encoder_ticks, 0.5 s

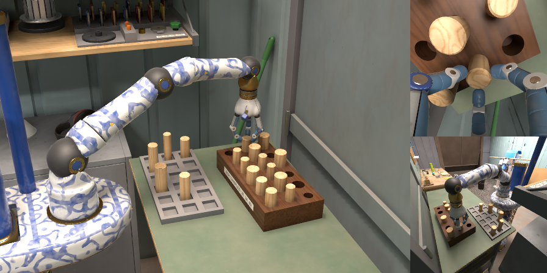R joints -19 60 -18 41 15 81 -111, 676 142 126, 0 0 -100, -47 88 -1, 34, tips 0 -25 146, 23 12 146, -20 12 147. Torso joints 590. Base. Camera -35 -1300 989, 32 82 -48, 93 -36 0
1831,2725,1847,2510,2219,2972,790,34,0,-25,146,23,12,146,-20,12,147,590,0,0,2048

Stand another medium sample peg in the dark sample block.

1739,2503,1843,2831,2184,2879,819,43,0,-29,146,26,14,146,-25,15,147,590,0,0,2048
